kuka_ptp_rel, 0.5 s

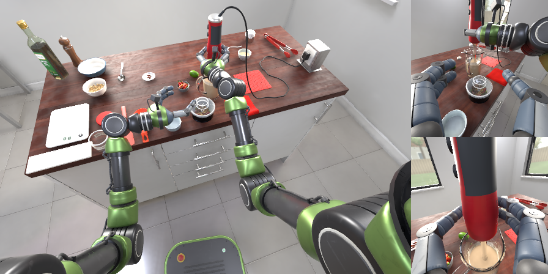R joints -6 23 98 38 -37 58, 810 -150 257, 98 -21 0, -21 -98 0, 51, tips 0 -33 145, 12 35 146, -12 35 146. L joints -2 9 114 79 -85 36, 606 3 214, 74 -67 -9, -67 -74 -5, 82, tips 0 50 146, 12 -49 146, -12 -49 147. Torso joints 633. Base. Head -9 56. Camera 106 -11 696, 55 -8 -83, -15 -99 0

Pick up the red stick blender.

R: PTP_REL {A1 -0.02, A2 0.69, A3 0.84, A4 -1.20, A5 -1.22, A6 1.52}
R: GRIP(36.6)
L: GRIP(82.5)
